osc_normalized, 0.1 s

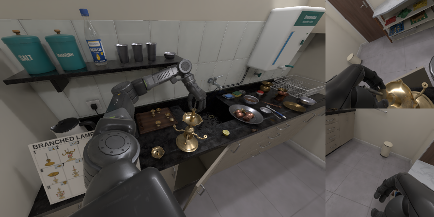R 97 -732 221, 9 32 -94, 96 -27 0, 19, tips 15 30 124, 23 64 125, 7 64 125, -10 40 66, -22 39 59. L 428 367 300, 0 -1 -100, -28 96 -1, 16, tips 16 -32 124, 23 -63 125, 6 -62 125, -10 -41 57, -21 -40 52. Base. Head 57 38. Camera 36 72 665, 43 66 -62, 84 -54 0

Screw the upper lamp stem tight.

[0.000, 0.000, 0.000, 0.000, 0.000, 0.000, 0.60, 0.000, 0.000, 0.000, 0.000, 0.000, 0.000, 0.000, 0.000, 0.000, 0.000, 0.000, 0.000, 0.000, 0.000, 0.000, 0.000, 0.000, 0.000, 0.008, -0.010, -0.228, 0.98, 0.000, 0.000, 0.000, 0.000, 0.000, 0.000, 0.000, 0.000, 0.000, 0.000, 0.000, 0.000, 0.000, 0.000, 0.000, 0.000, 0.000, 0.000, 0.000, 0.000]
